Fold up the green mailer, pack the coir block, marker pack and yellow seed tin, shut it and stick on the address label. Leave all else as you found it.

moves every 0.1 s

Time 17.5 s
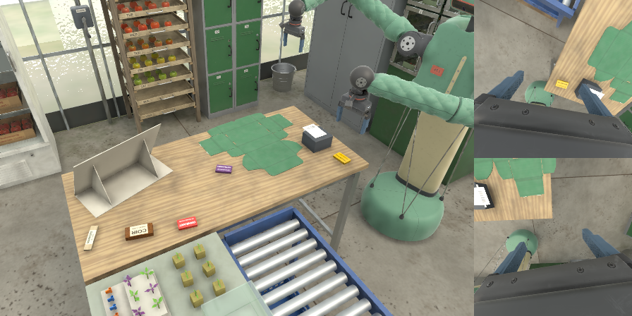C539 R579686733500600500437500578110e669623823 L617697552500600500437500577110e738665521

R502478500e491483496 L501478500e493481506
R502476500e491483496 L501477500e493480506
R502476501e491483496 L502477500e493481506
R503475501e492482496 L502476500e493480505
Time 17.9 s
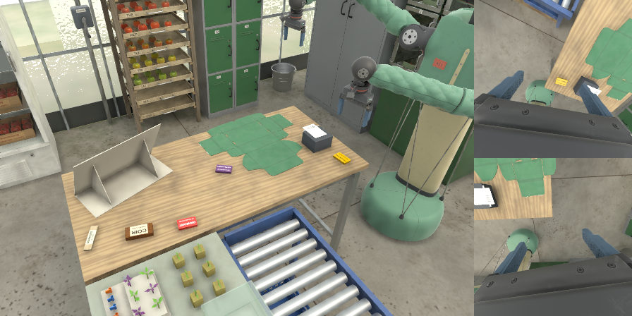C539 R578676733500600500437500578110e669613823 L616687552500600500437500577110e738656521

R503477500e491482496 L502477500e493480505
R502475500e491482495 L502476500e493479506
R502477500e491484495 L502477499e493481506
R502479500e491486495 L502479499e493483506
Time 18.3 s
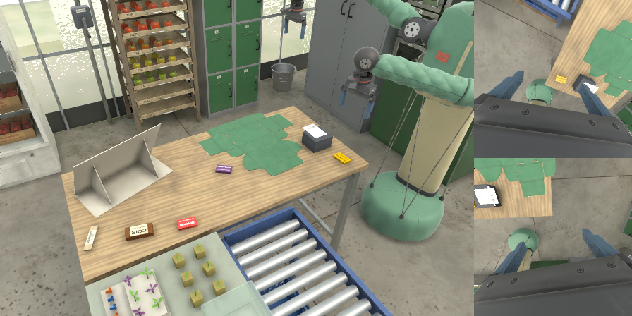C539 R578666733500600500437500578110e669604823 L616677552500600500437500577110e738647521

R502481500e490487496 L502481500e492485506
R502478500e490484496 L502479500e492482506
R502475500e491482496 L502476500e492479506
R503476500e491483495 L502476500e492480506
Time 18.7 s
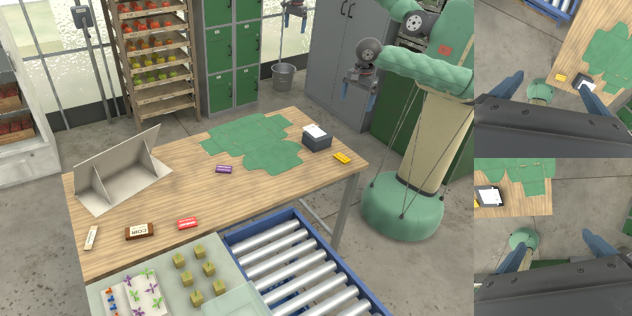C539 R578659733500600500437500578110e669596823 L616670552500600500437500577110e738639521

R503478500e491485495 L502478500e492482506
R502478500e490486495 L502479500e492483506
R502478500e490485495 L502479500e492482506
R502479500e490485496 L502479500e492482506
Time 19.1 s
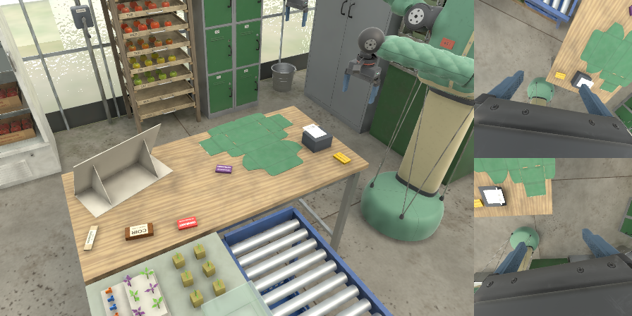C539 R578649733500600500437500578110e669587823 L616661552500600500437500577110e738630521

R503478500e491483495 L502478500e492481506
R503477500e491484495 L502478500e492481506
R503478500e490485495 L502479500e492483506
R502478500e490485495 L502478500e492482506
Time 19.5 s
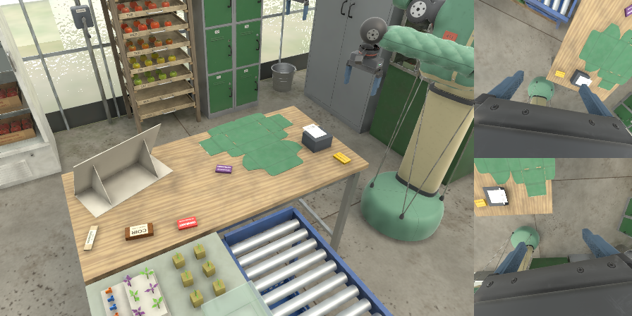C539 R579641733500600500437500578110e669579823 L616652552500600500437500577110e738622521

R502478500e490484495 L502478500e492482506
R502480500e490485495 L502480500e492483506
R503483500e490487496 L502484500e492485506
R503486501e490490496 L502487500e492488506
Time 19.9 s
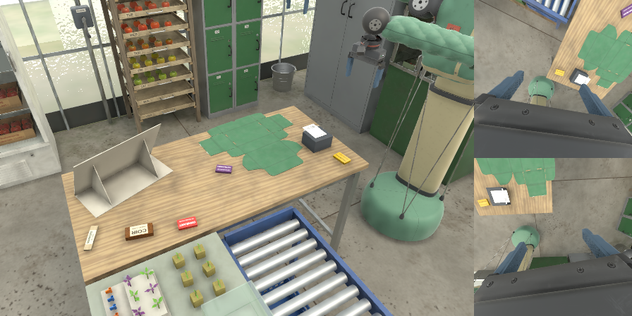C539 R579633733500600500437500578110e669570823 L616644552500600500437500577110e738614521

R502490501e490495495 L502491500e492493505
R502494500 L502494500
hold
hold
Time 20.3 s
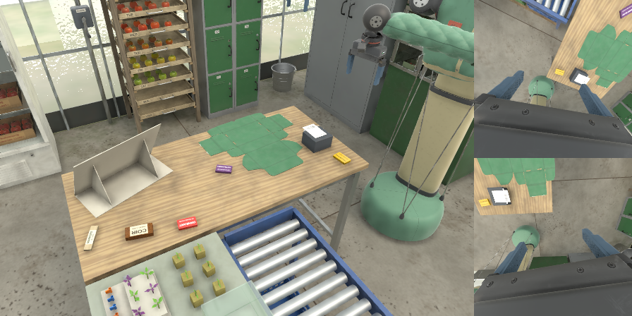C539 R578631733500600500437500578110e669568823 L616643552500600500437500577110e738611520

hold
hold
hold
B500499501
B499497502
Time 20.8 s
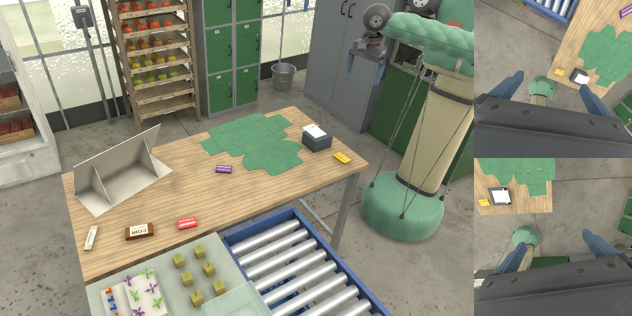C539 R578631732500600500437500578110e669567823 L616642552500600500437500577110e738611520

B498494503
B498492504
B497490506
B496488507
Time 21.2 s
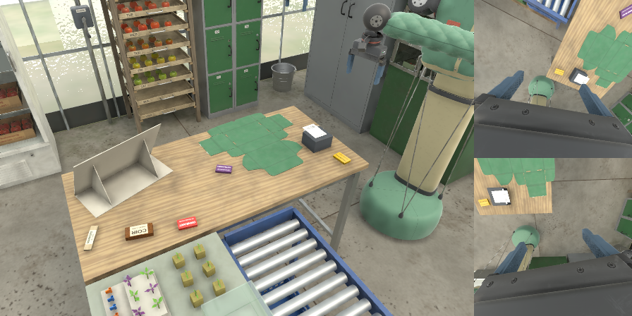C539 R576631733500600500436500577110e666568825 L617642553500600500436500577110e739611523

B496485508
B496483509
B495482511
B494480512
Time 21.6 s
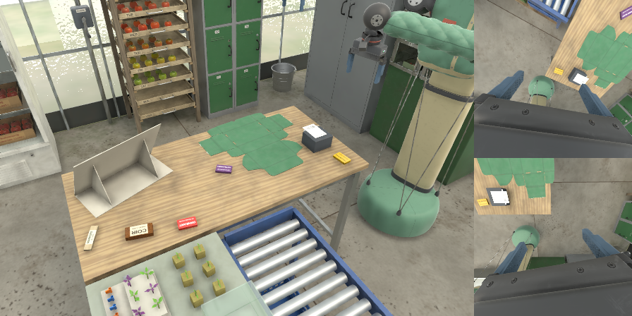C539 R572631733500600500434500575110e660568827 L617642554500600500434500575110e740611528

B493477513
B493475514
B492473515
B492471516
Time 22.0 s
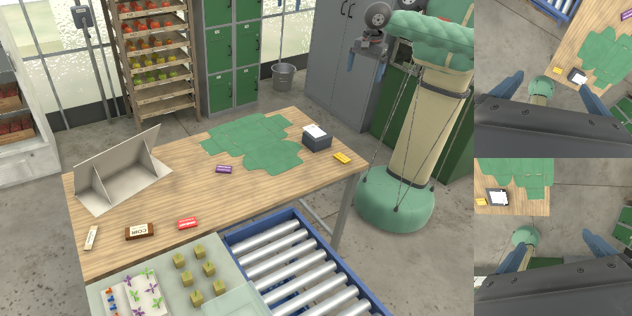C539 R567631734500600500431500572110e650568832 L619642557500600500431500572110e742611535

B491469518
B491467518
B491465519
B490464521
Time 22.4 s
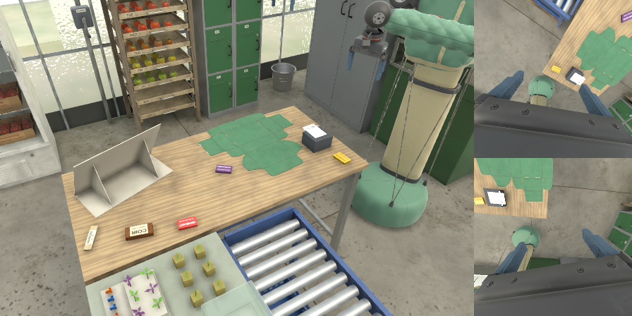C539 R558631735500600500427500568110e636568836 L620642561500600500427500568110e745611546

B490463521
B489461522
B489460523
B489458524
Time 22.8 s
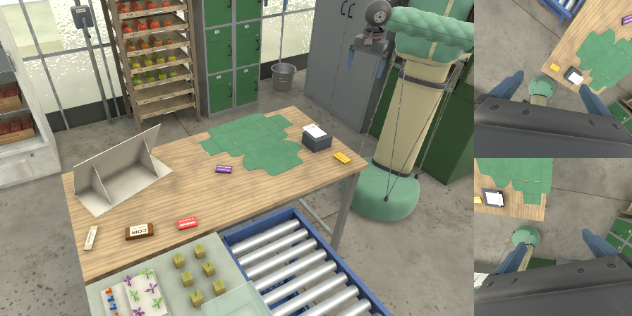C539 R549631734500600500423500564110e620568841 L622642565500600500423500563110e747611558

B489457524
B488456525
B487455525
B487455525
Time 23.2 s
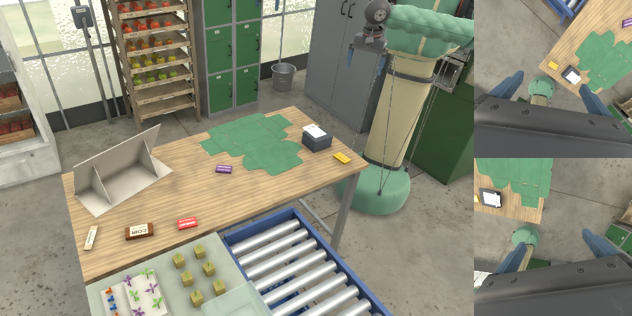C539 R538631734500600500418500558110e601568845 L623643570500600500418500558110e748611572

B488454526
B487452527
B487452527
B487450528
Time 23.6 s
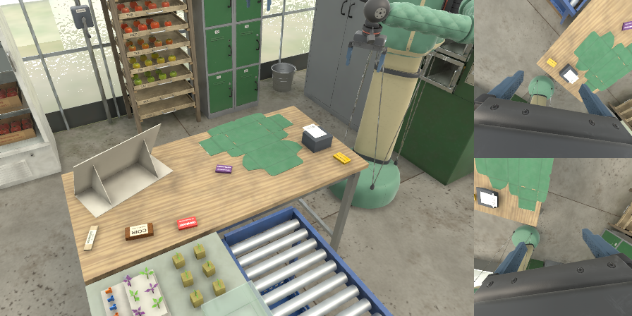C539 R526631732500600500414500551110e580568848 L624642575500600500414500551110e749611587

B487450528
B486449529
B486450529
B487449529
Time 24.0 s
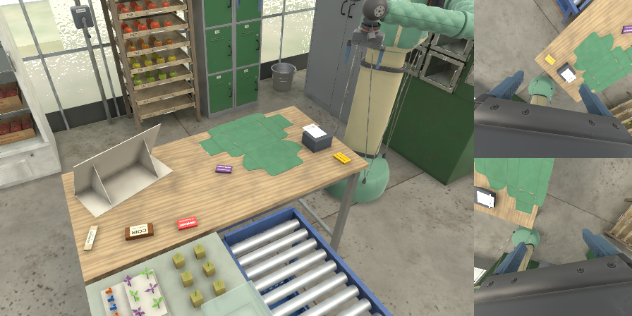C539 R514631729500600500410500544110e558568849 L624642581500600500410500544110e748611604

B487449528
B486448529
B486449529
B487451528
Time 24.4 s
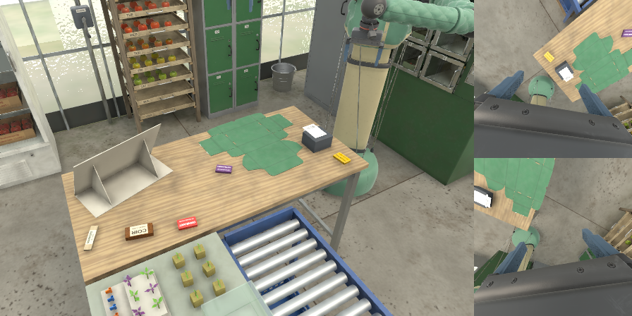C539 R503631726500600500407500537110e536568849 L624642586500600500407500537110e745611620

B487450528
B487451528
B487451527
B487451528
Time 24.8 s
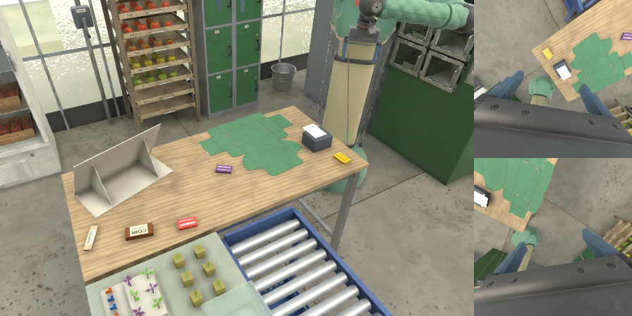C539 R492631721500600500404500529110e514567846 L624642592500600500404500529110e742611636

B487453527
B487454526
B487453526
B488454526
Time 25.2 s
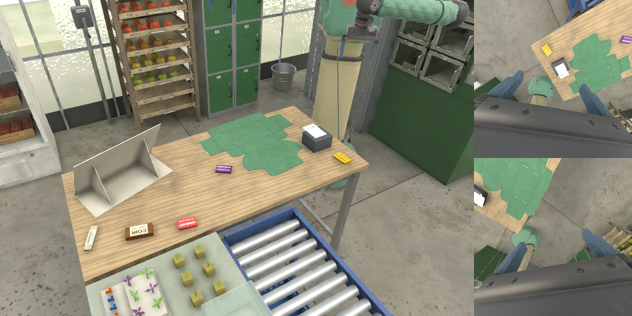C539 R480631715500600500402500521110e493567842 L623642598500600500402500520110e737611650

B488456525
B489457524
B489458524
B489461522
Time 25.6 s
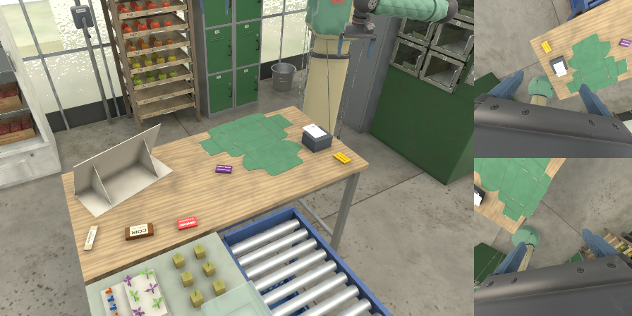C539 R471631710500600500401500514110e475567837 L621642603500600500401500514110e732611663

B489462521
B490463521
B491464520
B491466519
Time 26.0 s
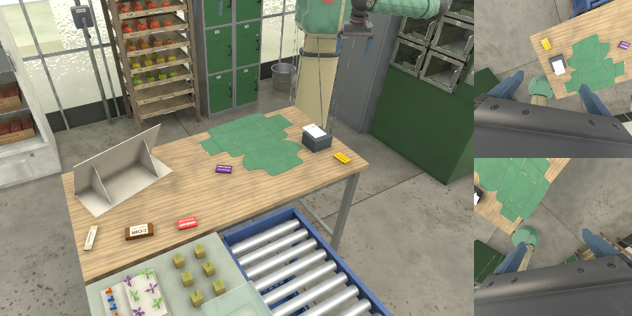C539 R464631705500600500400500508110e459567832 L620642607500600500400500508110e727611674

B491467519
B491470517
B492472516
B493474515
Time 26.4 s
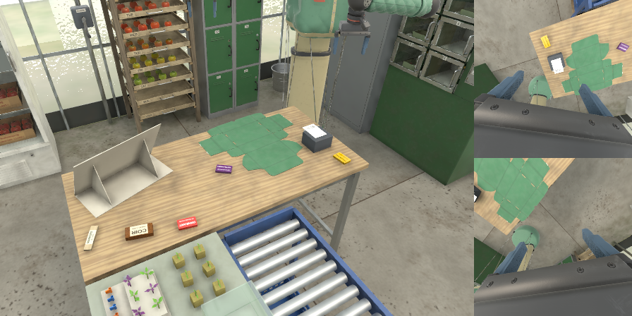C539 R457631700500600500400500503110e447567827 L618643610500600500400500503110e722611683

B493475514
B493477513
B494479512
B495482510
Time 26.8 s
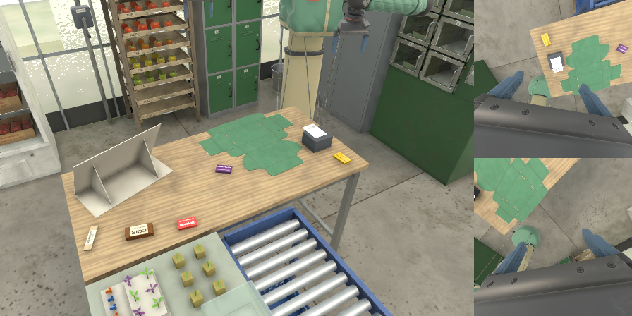C539 R452631695500600500400500498110e437567822 L618642613500600500400500498110e718611689

B495483509
B496485509
B497488508
B497490506
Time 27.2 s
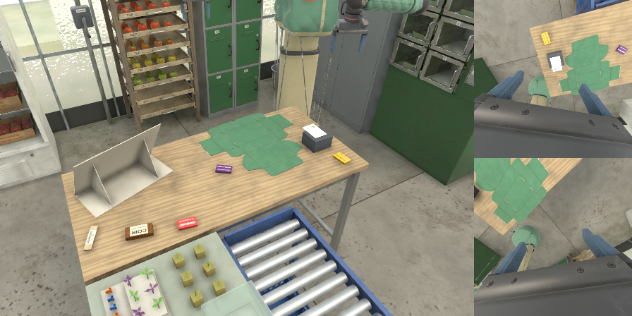C539 R450631693500600500400500496110e431567819 L617642615500600500400500496110e715611693

B498492504
B499495503
B499497502
hold
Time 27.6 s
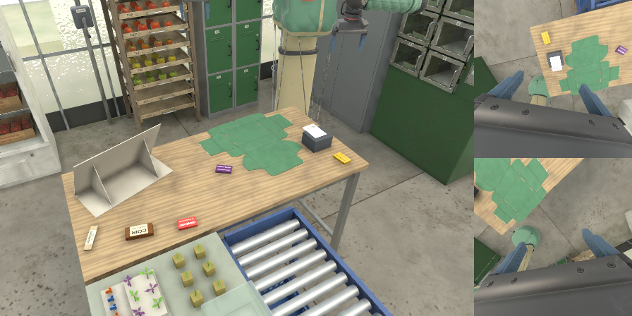C539 R448631691500600500400500495110e429567818 L617642615500600500400500495110e714611695

B500499501
B499497501
B499495502
B499493504
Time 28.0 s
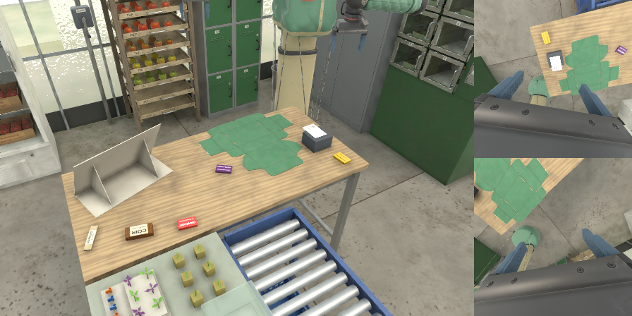C539 R448631691500600500400500495110e428567818 L617642615500600500400500494110e713611696

B499491505
B498489506
B498487507
B497485508
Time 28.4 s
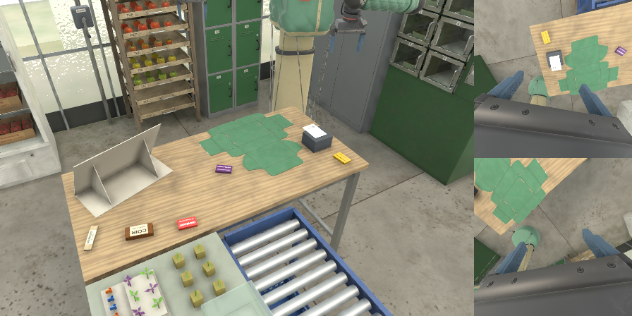C539 R446631688500600500400500493110e424568815 L615642616500600500400500492110e711611698

B497484509
B497482510
B496479510
B496477511
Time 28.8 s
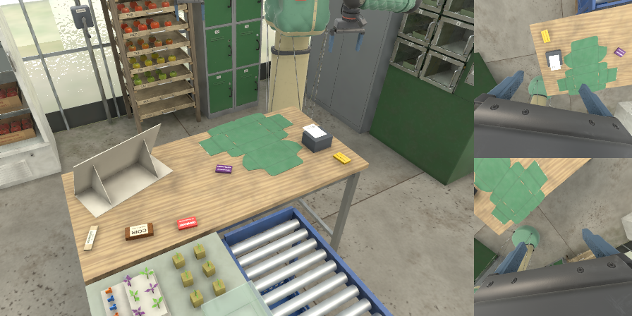C539 R443631685500600500401500490110e417567810 L615642617500600500401500490110e707611701

B496476513
B496474514
B495472515
B495471515
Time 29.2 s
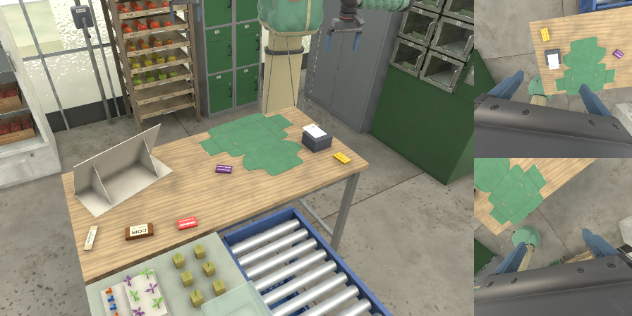C539 R438631679500600500401500486110e407568804 L612642618500600500401500486110e702611706

B495470516
B495468517
B494466518
B494465518
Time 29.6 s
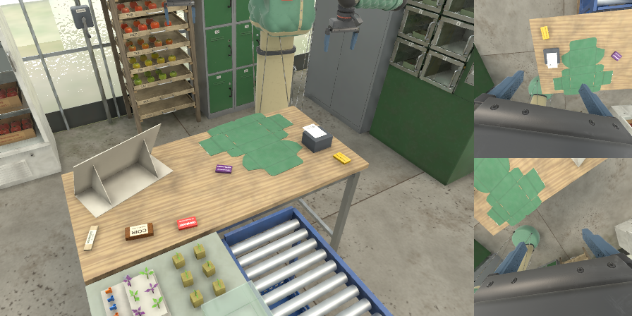C539 R433631672500600500402500481110e396567795 L610642620500600500402500481110e695611712

B494464519
B494462520
B494460521
B494459521
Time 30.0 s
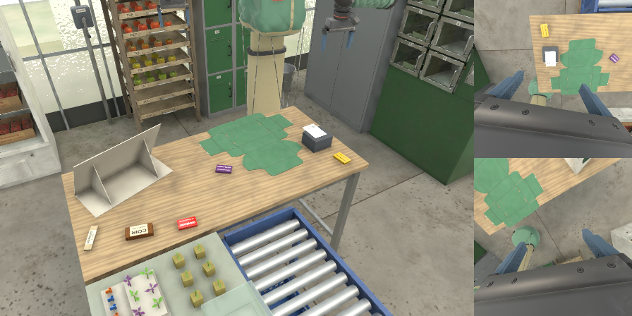C539 R427631663500600500403500475110e382568783 L606642622500600500403500475110e686611719

B493459522
B493458523
B493456523
B493455523
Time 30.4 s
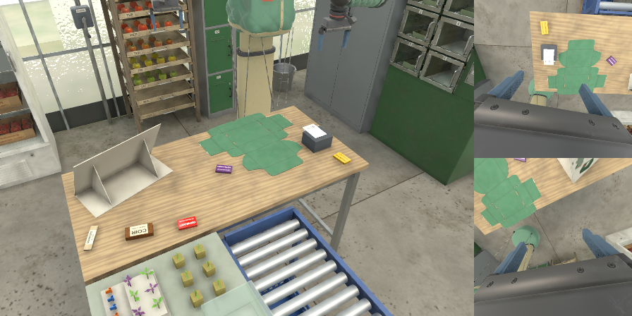C539 R420631653500600500405500469110e369567770 L603642623500600500405500469110e676611725

B493454524
B493453525
B492453525
B492452525
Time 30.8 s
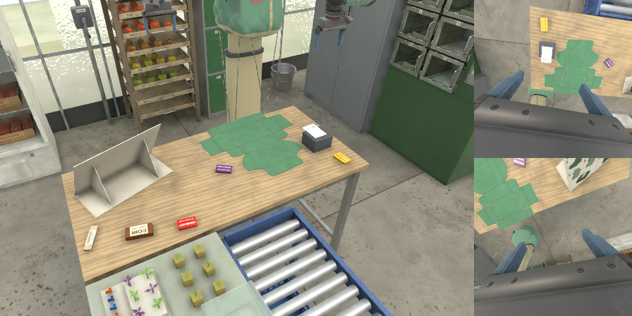C539 R415631643500600500407500463110e355568754 L599642624500600500407500463110e664611732

B492451526
B492451526
B492450527
B492450526
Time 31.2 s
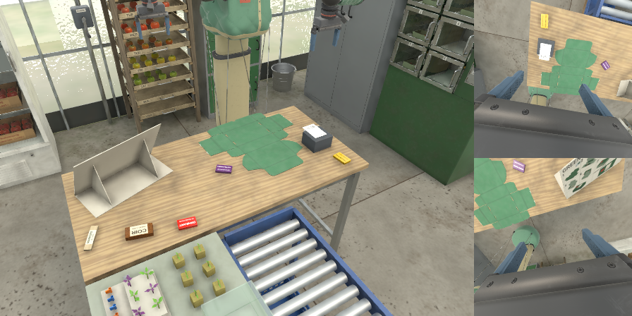C539 R410631628500600500411500455110e341567736 L594642626500600500411500455110e651611738

B493451526
B492449527
B492448527
B492450526
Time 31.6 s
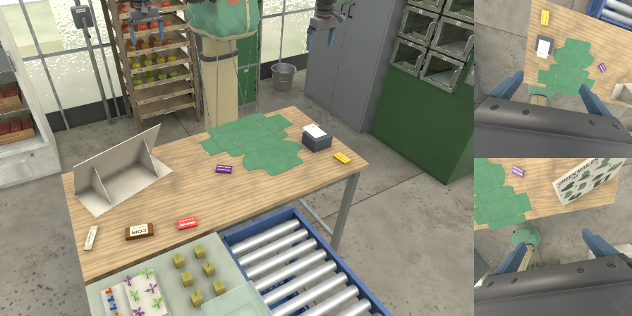C539 R405631615500600500414500448110e328568717 L589642627500600500414500448110e638611743

B492449527
B492450527
B492449527
B492451526
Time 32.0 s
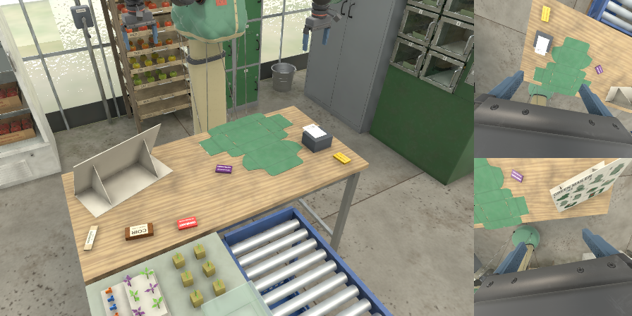C539 R402631601500600500419500442110e317567697 L585642628500600500419500442110e624611747

B492450526
B493450526
B493450526
B492453525
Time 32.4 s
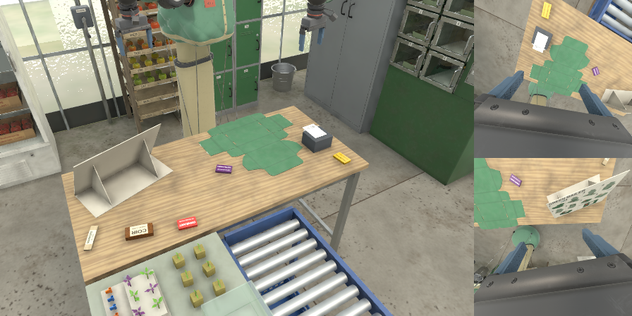C539 R400631587500600500423500436110e308568676 L580642628500600500424500436110e610611750

B492453525
B493452525
B493454524
B493455524
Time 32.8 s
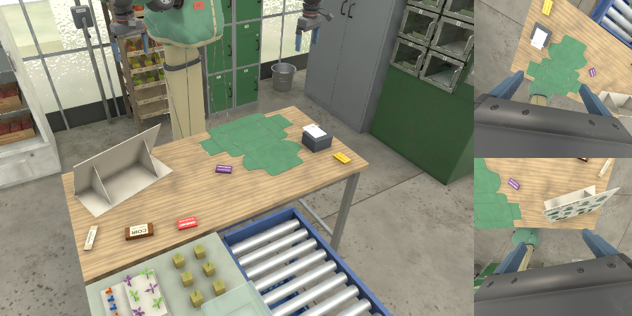C539 R399631574500600500428500430110e301567656 L575642628500600500428500430110e596611751

B493456523
B493457523
B493459522
B493458522
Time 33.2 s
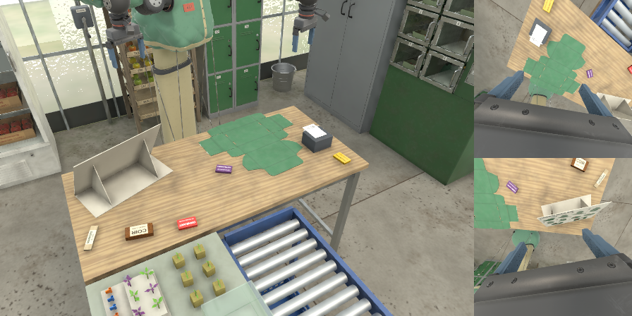C539 R399631562500600500433500426110e296567637 L571642627500600500433500425110e584611752

B494459521
B494462520
B494463520
B494464519
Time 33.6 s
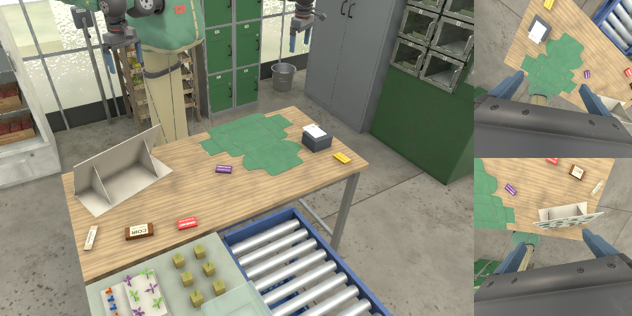C539 R399631551500600500438500422110e292567620 L568642626500600500438500422110e573611752

B494465518
B494467517
B495469517
B495470516
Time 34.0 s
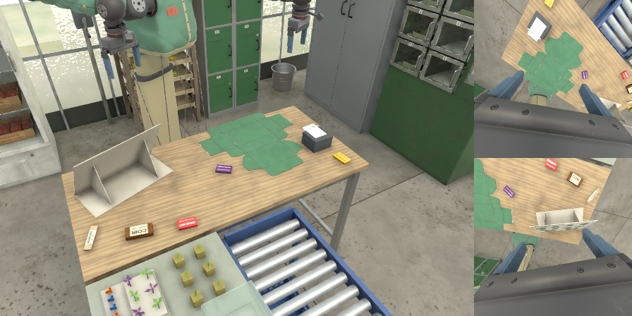C539 R400631542500600500441500419110e289567605 L565642626500600500442500419110e563611751

B495472515
B496474514
B496476513
B496476512
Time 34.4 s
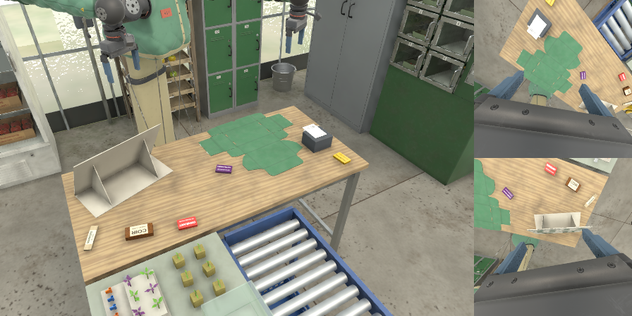C539 R401631535500600500445500417110e288567593 L562642625500600500445500416110e555611751

B496478511
B497481510
B497483510
B498485509
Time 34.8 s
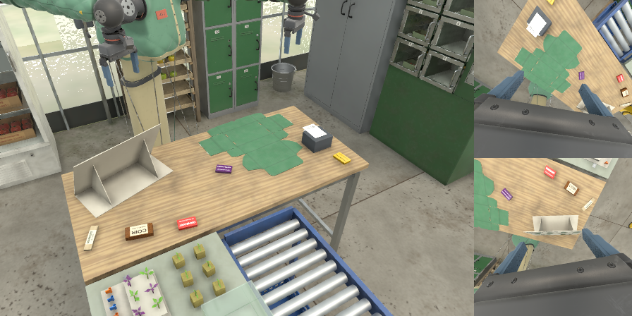C539 R403631528500600500448500415110e287567584 L560642624500600500448500415110e549611750

B498486507
B498488506
B498490506
B499492504
